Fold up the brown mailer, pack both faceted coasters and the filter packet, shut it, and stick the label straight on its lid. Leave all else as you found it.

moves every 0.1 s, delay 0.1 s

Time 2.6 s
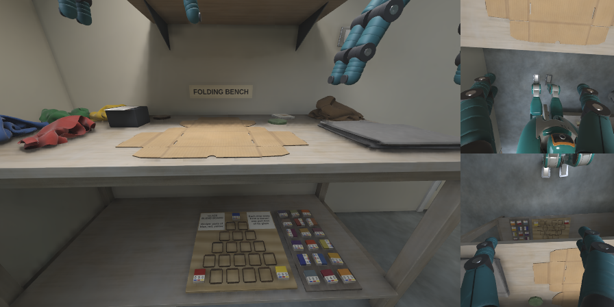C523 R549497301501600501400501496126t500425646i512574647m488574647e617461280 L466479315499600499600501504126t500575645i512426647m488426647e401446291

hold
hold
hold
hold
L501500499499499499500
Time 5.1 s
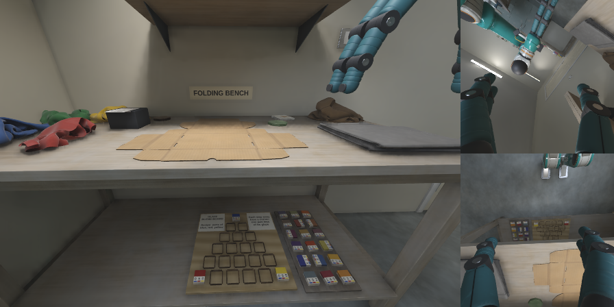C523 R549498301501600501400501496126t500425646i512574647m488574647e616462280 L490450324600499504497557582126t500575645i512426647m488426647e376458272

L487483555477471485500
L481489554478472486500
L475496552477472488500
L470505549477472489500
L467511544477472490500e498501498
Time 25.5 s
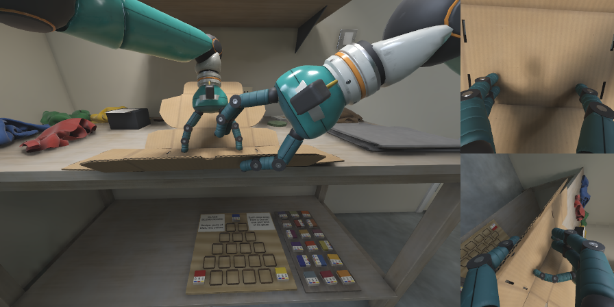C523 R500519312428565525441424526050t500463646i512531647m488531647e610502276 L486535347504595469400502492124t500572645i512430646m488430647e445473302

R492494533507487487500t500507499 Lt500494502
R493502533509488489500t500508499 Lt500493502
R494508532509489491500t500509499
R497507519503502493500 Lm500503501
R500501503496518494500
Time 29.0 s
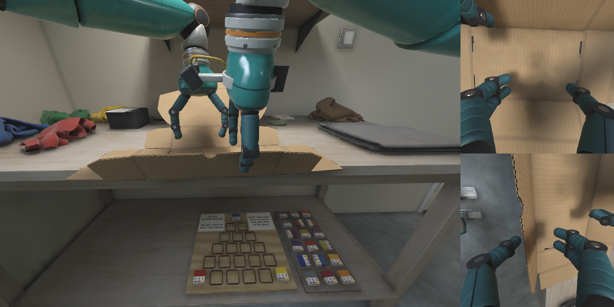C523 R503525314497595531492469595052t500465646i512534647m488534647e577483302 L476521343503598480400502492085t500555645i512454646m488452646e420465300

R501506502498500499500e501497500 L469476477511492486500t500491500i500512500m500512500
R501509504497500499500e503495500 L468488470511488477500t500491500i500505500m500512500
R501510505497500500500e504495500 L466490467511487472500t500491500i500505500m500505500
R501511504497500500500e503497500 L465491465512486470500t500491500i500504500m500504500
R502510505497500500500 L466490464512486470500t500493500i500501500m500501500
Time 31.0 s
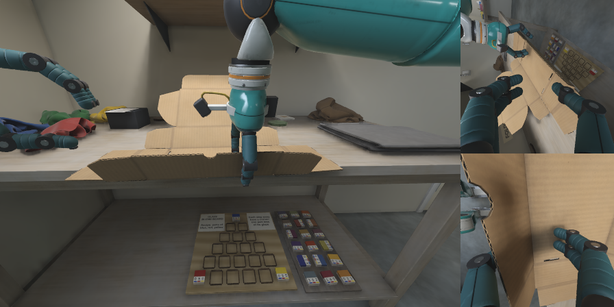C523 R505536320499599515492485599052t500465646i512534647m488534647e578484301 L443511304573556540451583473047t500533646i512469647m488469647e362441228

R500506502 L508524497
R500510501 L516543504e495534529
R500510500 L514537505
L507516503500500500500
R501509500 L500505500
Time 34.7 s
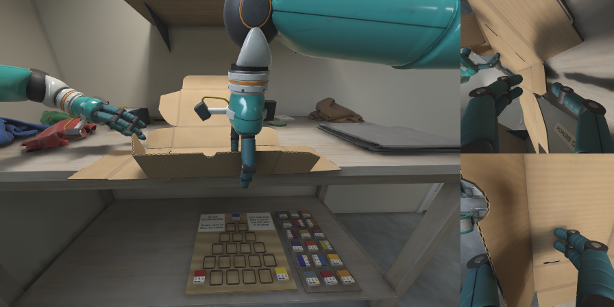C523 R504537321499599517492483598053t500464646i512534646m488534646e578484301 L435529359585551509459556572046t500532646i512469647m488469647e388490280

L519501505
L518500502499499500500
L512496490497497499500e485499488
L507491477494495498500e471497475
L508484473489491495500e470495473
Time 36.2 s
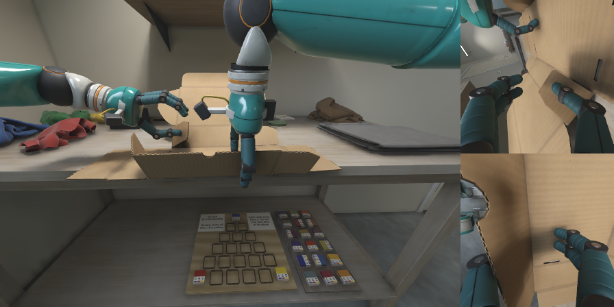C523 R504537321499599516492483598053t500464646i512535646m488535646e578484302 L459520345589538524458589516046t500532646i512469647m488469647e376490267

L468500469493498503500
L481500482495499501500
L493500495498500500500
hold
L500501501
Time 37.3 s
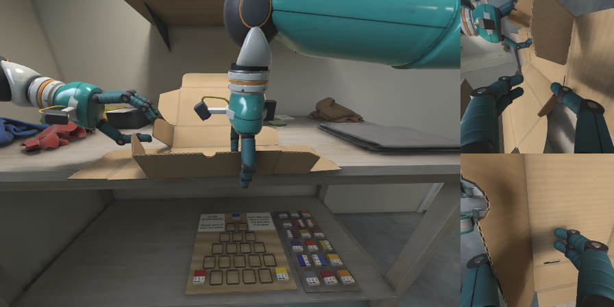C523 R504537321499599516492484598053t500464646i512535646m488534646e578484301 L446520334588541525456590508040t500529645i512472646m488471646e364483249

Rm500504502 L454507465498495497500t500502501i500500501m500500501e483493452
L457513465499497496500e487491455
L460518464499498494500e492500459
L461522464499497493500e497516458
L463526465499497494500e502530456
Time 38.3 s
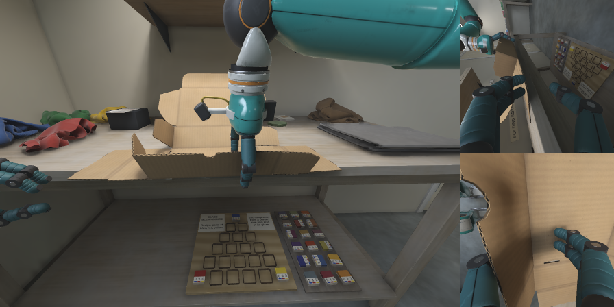C523 R504537321499599517492483598053t500464646i512535647m488535647e578484302 L414553307590530532468595501038t500528646i512473647m488473647e367509218

L515517528
L513493525
L507479514
L504470506501503500500
Rm500504501 L505465504504507500500e492485508
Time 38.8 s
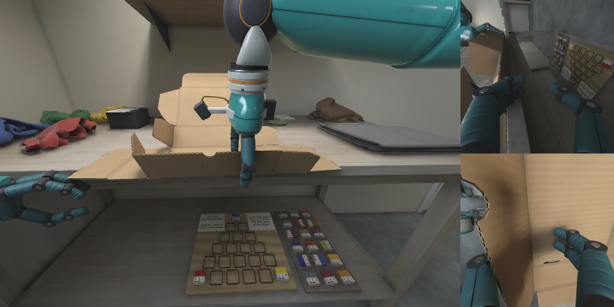C523 R504537321499599517492483598053t500464646i512535647m488534647e578484302 L420549316590530531467595502038t500528646i512473647m488473647e369510226

L510464506504509500500e493484514
L514465507502510500500
Rm500504501 L518468511500510500500
L521470514498509500500
L524475516496508496500
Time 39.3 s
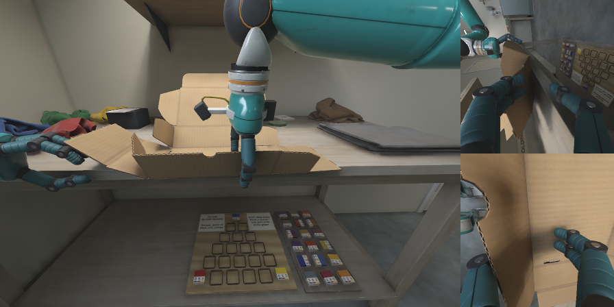C523 R504537321499599517492483598053t500464646i512535647m488535647e578485302 L426532319594530517468594510038t500528646i512473647m488474647e367504237

R501509501496500499500 L527479517494507492500
R500506503488500499500 L529483518493504494500
R499503505478501498500 L529485519494501499500e508497525
R498501506473501498500i500502501 L528487519494500504500m500498500e505489523
R499501506471500498500 L528488519494499509500
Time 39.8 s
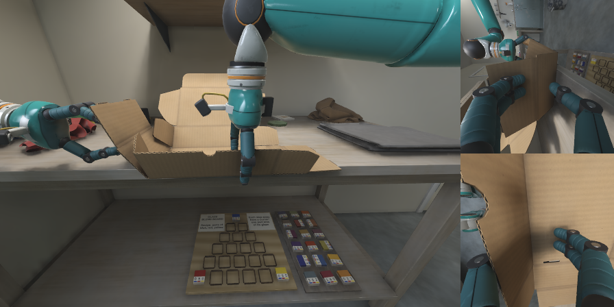C523 R504535322501600494494506600053t500464646i512534646m488534646e574483303 L443521328596526506474596502038t500528646i512473647m488474646e373503252

R499501506471499499500t500501499i500503501e473494506 L529488520496499515500
R498501506472499499500i500504501e469488507 L529491519497499519500
R498503504480499499500m500506502e476491505 L522494513498499520500
L512499506498499521500
Rm500507502 L507502502499500521500
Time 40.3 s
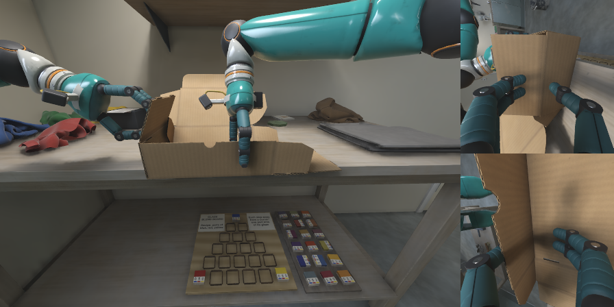C523 R504533324503592460494540591052t500463645i512533646m488533646e563478306 L455517336583556505444583496038t500528646i512474646m488473646e375491265

Rt500502500i500506502 L507502501499500522500i500498501
Rm500508501 L507504501498500522500
Rt500502500i500506501 L506505501498500521500
L504504501499500514500m500501500
L501504500499500506500i500498500
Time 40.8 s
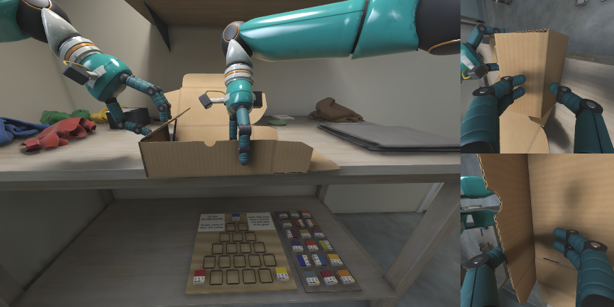C523 R504533324503592460494540591052t500464645i512534646m488534646e563478306 L457518336559581504419559495038t500528646i512474646m488472646e379480274

L500504500
Ri500506502m500508502 Li500498501
R499505498t500499500i500509501m500511501
R499494499t500489501i500519501m500521501e499492501
R500480499t500481500i500527499m500530499e500482502
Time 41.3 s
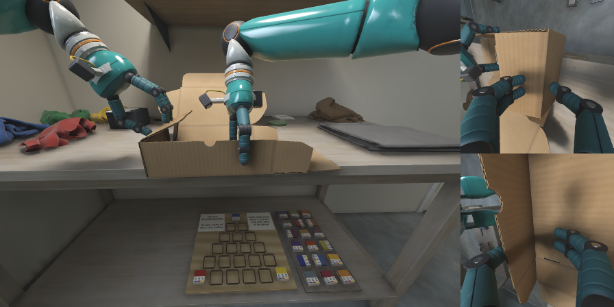C523 R504532324503591459494541591060t500462646i512539647m488540647e563477306 L457518336558582504419558495038t500528646i512473646m488473646e379480274

R510462501498500500500t500485500m500527498e509480501
R523449502499501501500t500493499i500504499m500504499e520477500
R528458513501505509500i500495500m500492500
R526473526503512518500 L500503499500500501500
R525487534504517524500i500496500m500494500 Li500501500
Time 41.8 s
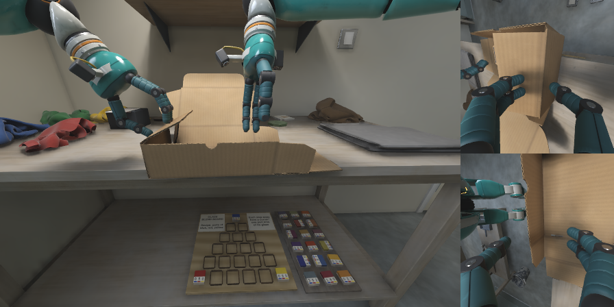C523 R514512329488591461497539592088t500448645i512553646m488554647e576469304 L457518336557582504418558494039t500528646i512471647m488473646e379480274

R524491538505518527500
R523493539505518528500
R523493538505519528500 Li500502500
R523493538506519528500
R523493538506519528500 Li500503500
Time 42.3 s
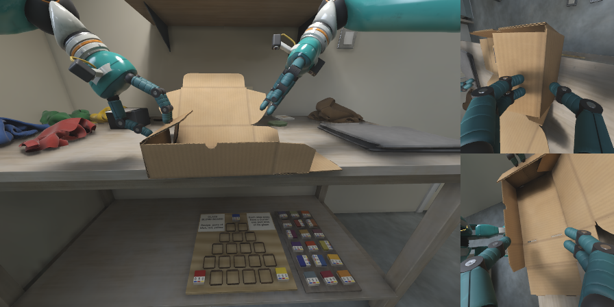C523 R526507352430570486512531594086t500448645i512552646m488552646e597477295 L457518336557582504418557495039t500528646i512471647m488473646e379480274

R522494538506519528500e520523483
R521495538505519528500e514524484
R519497539504519526500 Li500504500
R514501540502519523500
R503512543497517516500
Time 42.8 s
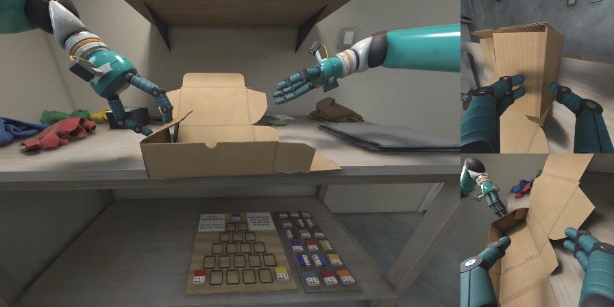C523 R534504371408535516528533590086t500448645i512552646m488552646e601490289 L457518336557582504418557494039t500528646i512472647m488473646e379480274

R491523547492514509500
R479521535492509504500
R470511514496504501500 Li500504499
R467503501
R467501497 Li500505499
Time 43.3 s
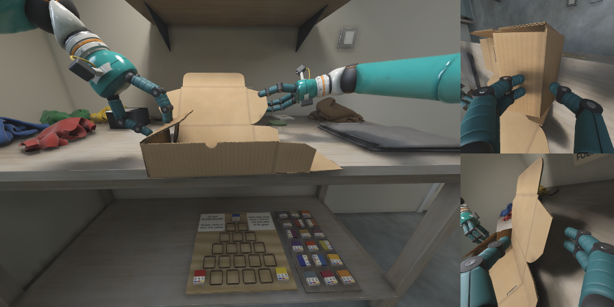C523 R524511385408528527537543582086t500448645i512552646m488552646e586493296 L457518336557582504418557495038t500528646i512473647m488473646e379480274

R475495494502497499500
R491484488506494497500
R502478482509493496500e519492495
R505480478509493497500e524495491
R503482477509494498500e523498489
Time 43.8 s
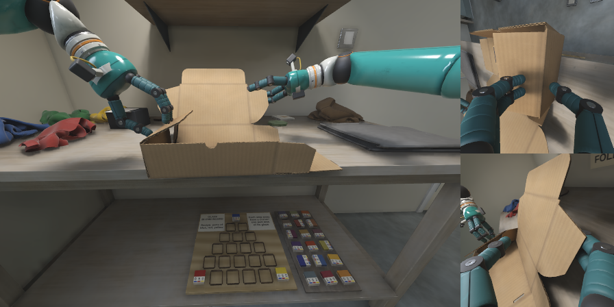C523 R518503378407530521531532589086t500448645i512552646m488552646e592492294 L457518336557582504418557495038t500528646i512473646m488473646e379480274

R503484476509495497500
R503481476509495497500 Li500503500
R503483476509495498500
R503485475509497498500i500499501
R503491473508499498500
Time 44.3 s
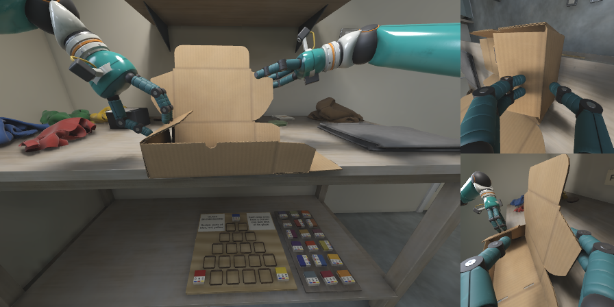C523 R520494364407531519525515596086t500448645i512552646m488552646e604491287 L457518336557582504418557494038t500528646i512473647m488473646e379480274

R502495472507499498500
R502497471507499498500
R502499471507500499500m500499500
R502500470506500499500
R502501478504500499500
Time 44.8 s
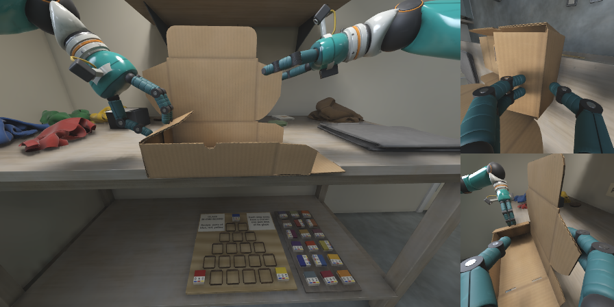C523 R521493347408531523525501597086t500448645i512551647m488552646e615492276 L457518336557582504418557495038t500528646i512474647m488473646e379480274

R501501490 Li500502500
hold
R499500501500499500500
Rm500499501
hold
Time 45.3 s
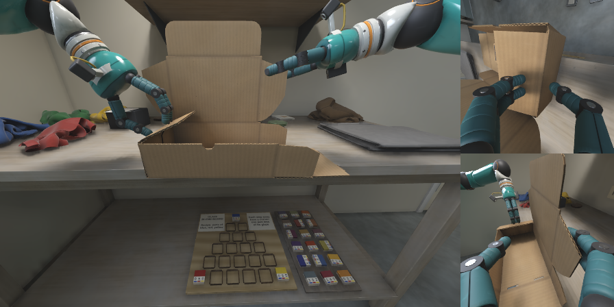C523 R521493346408531523524500597086t500448645i512551647m488551646e617492274 L457518336557582504418557495038t500528646i512473647m488473646e379480274

R503502499500503500500e506495495 L502503500500502503500
R507503498500506500500m500499500 L505503501499506508500
R508502498500506500500 L507504501499506514500
R504501499 L508506500499504520500i500501500
L506508499499501525500
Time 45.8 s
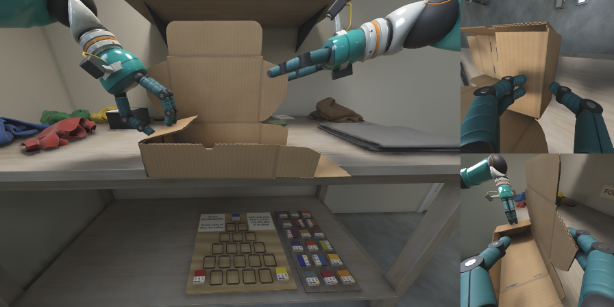C523 R523493345410531529531500595085t500448645i512551647m488551647e620490270 L459519336537593500407537500037t500528646i512476646m488473646e386477281

L506510499500500526500i500499501
L505514499500500524500i500498501
L504520499499500521500i500497501
L502518499499500515500i500497501
Le509498506
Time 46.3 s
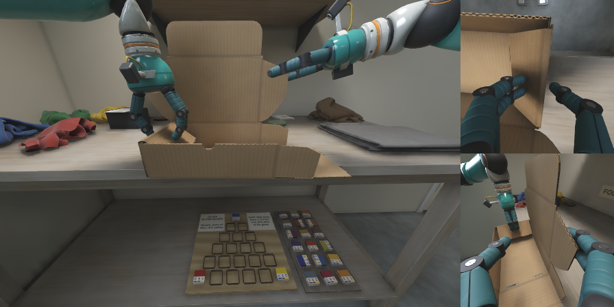C523 R523493345410531529531500595086t500448645i512551647m488551647e620490270 L461525336503600500400503500038t500528646i512473647m488473646e399473291

hold
L499503499500501501500
hold
hold
L500502499499500500500
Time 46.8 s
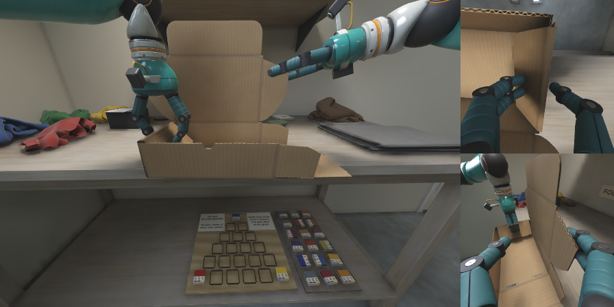C523 R523493345410531529531500595086t500448645i512551647m488551647e620489271 L460525336502600501400502500038t500528646i512473647m488473646e399472292

Rm500500499 Lm500500501
R500500499
hold
hold
R504500501m500499500 L499503499t500499500m500501500
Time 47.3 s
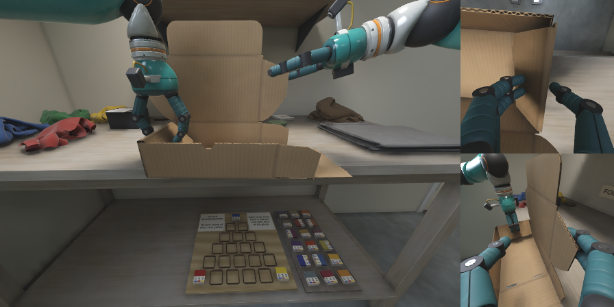C523 R523493345410531529531500595086t500448645i512551647m488552646e620489270 L461525336502600501400502500038t500528646i512473647m488473647e399472292

R527500506 L499506499t500495500
R550500509 L499509499
R553503494 L499511499499500501500t500495500
R540506476 L499512499t500495500
R516509463502495499500e517498468 L498512499499500501500t500495500
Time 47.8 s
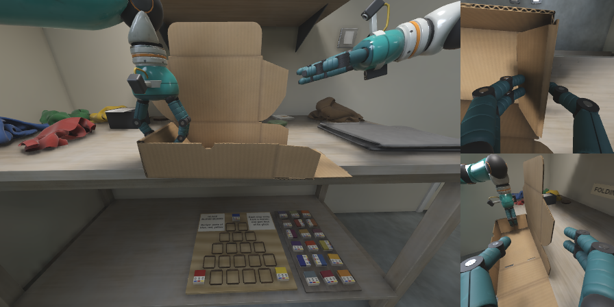C523 R544495340409531529530500595085t500448645i512551647m488551646e627490259 L460529336501600500400501500032t500522646i512472647m488473647e399473292

R492512461504488498500e507503483 L498511499t500495500
R465514472506479497500e488514514 L498508499499501501500t500491497i500509498m500509498
R446515485507473496500e470521542 Lt500481492i500518495m500518495
R437514500505480498500e462520548 L499504499t500474486i500524491m500524491
R435514509502492500500 L499502499500500500500t500478488i500519493m500520492
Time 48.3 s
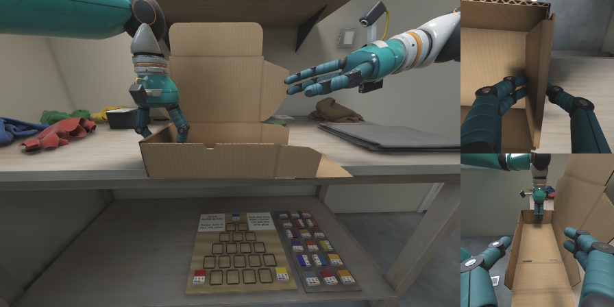C523 R521502330406534500496490599085t500448645i512551647m488551646e619497268 L460531336500600500400500500014t500512643i512481645m488481645e400475292

R435512512 L498501499t500477488i500520493m500521492
R436513511500500501500 Li500517495m500518494
R436514511 L499500500t500481491i500515495m500516495
R436514509500501501500 L499500500i500515495m500516495
R435513505500501502500e457508522 L498500500
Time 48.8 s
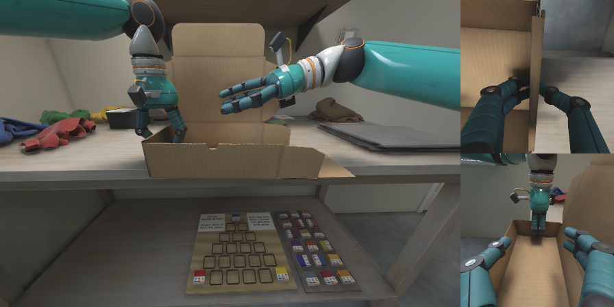C523 R486509336405531499496489599085t500448645i512551647m488551646e597504285 L459532336500600500400500500004t500507642i512486644m488486644e399475291

R437512502500501502500 Lt500482490i500516494m500518493
R451510501500501502500
R466509500500501502500 L499501500t500480489i500516493
R473509500500501503500 L499500500
R475508500 L498500500
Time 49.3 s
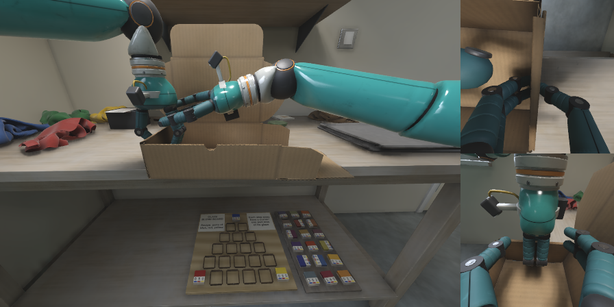C523 R464515336404527499496489599085t500448645i512551647m488551646e579509290 L458532336500600500400500500003t500507642i512487644m488487645e399475291

R485505500
R495501501
hold
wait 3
L501500499
hold
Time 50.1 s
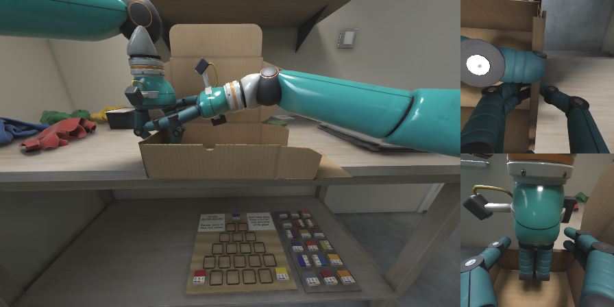C523 R461515336404527500497489599085t500448645i512551647m488551646e575510291 L458532336500600500400500500003t500507642i512487644m488487645e398475291

hold
hold
R501505500500500501500 L500501499t500485493i500513495m500514494
R501510500 L500502499t500489495i500510497m500511496
R501512500 L500503500t500491497i500508498m500509497
R501511500 L500504500t500493497i500506498m500508497
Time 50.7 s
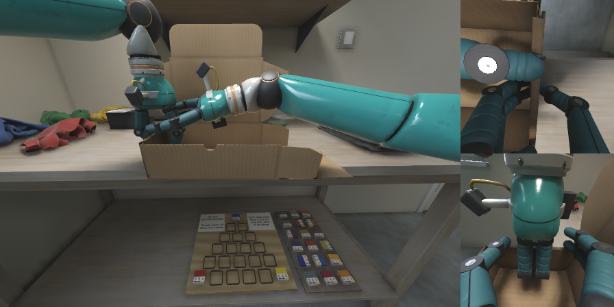C523 R462518336403526500497489599085t500448645i512551647m488551646e575512290 L458532336500600500400500500004t500508643i512486645m488486645e398475291

R500509500m500500501 Lt500494498i500505498m500507498
Lt500495498m500506498
R500508500t500499501 L500504500t500496499i500504499
Lt500497499m500506498
Lm500505498
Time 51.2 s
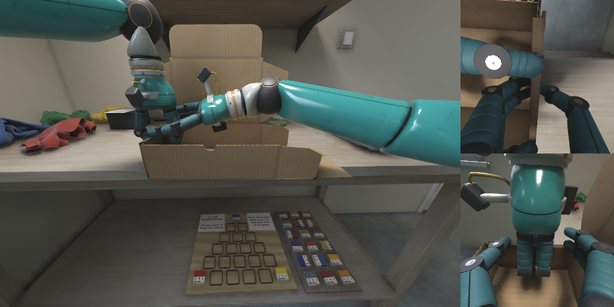C523 R462518336403525500497489599085t500448646i512551647m488551647e575513289 L458532336500600500400500500005t500508643i512486645m488486645e398475291

R500506500t500504500i500497499m500496500 Lt500497499i500503499m500504499
R503497499t500511500i500489500m500488500 L500503500t500499500i500501500m500501500
R510486498i500489500 L500502500t500501500i500499500m500499500
R530480499500500498500t500509500i500488500m500488500e530485501 L500501500t500502500i500497500m500498500
R550481500501500497500t500505500i500489500m500488500 L500498500t500503500i500496500m500496500
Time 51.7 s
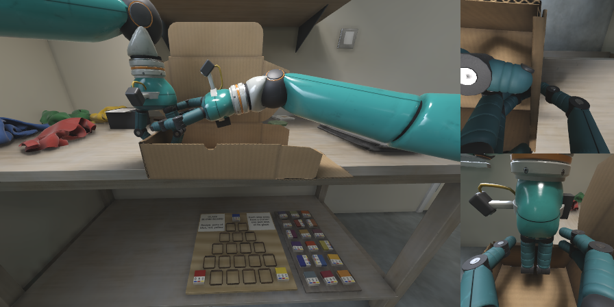C523 R471512335404528500497489599062t500459646i512538647m488539647e581509290 L458532336500600500400500500009t500510644i512484645m488484645e399475291

R560484500500500496500i500495500m500495500 L500487499500500499500t500504500i500495500m500495500
R560485499500499495500t500504500i500495500m500495500 L500476499500500497500t500516501i500487501m500487501
R560488500500499494500t500505500m500497500 L499471499500500496500t500524501i500480501m500479501
R560491500500500494500t500505500e538480483 L500471499500500496500t500529501i500474501m500474501
R561492500500500493500t500506499i500495499m500495499 L501471499500500496500t500527501i500474501m500475501
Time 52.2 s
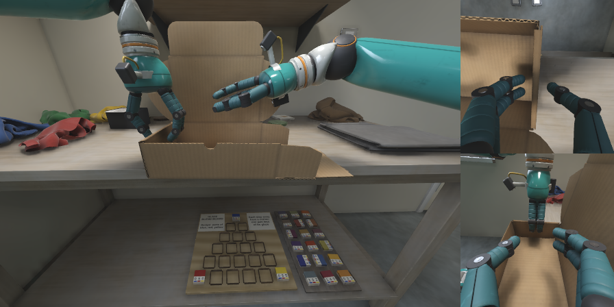C523 R500507335407536500496489599050t500465646i512532647m488533647e604500282 L458521335505600500400505500052t500534645i512465647m488464647e396470290

R558492499501499493500t500516496i500487497m500487497 L502473498499498496500i500484500m500485500
R540496493508497493500t500501500i500501500m500500499 L506483499495487494500t500510500
R521499487516495493500i500504501m500503501 L510493501492474492500
R512500483520494494500 L513498501490468492500
R512499483521494494500m500503501 L514498501490468492500m500499500
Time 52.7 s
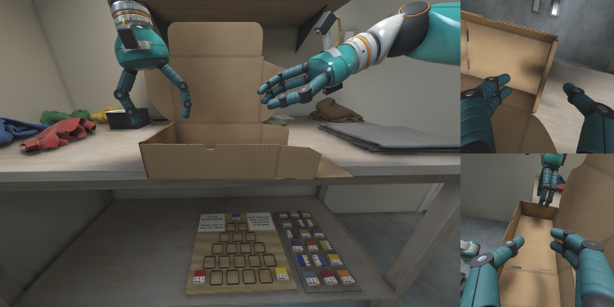C523 R519505330412548504488471595044t500468646i512530647m488530646e617493273 L463513335518598494406515468085t500552646i512449647m488450647e397469290

R512500482521494494500 L514498501490468492500e500503500
R512500482520494494500 L514499501489467492500e498503499
R512500482520494494500e518488480 L513498501489467492500e496504497
R512500483520495494500 L513498500490468492500
R512500483521495493500 L513498500491468492500
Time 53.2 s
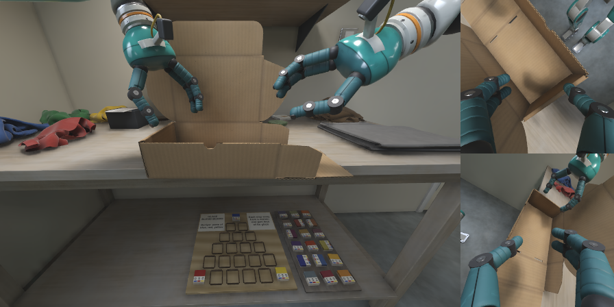C523 R526505320418555515472437573046t500468646i512531647m488531647e626488262 L471511335538592493449514415086t500552646i512449647m488449647e396471290

R512500482520494493500 L514499500490468491500
R513500482520494494500 L516504500490470491500
R513501482520494494500 L519512500492475490500
R513501482520494494500 L525531500495485488500
R512501483520495494500 L528547500498495486500
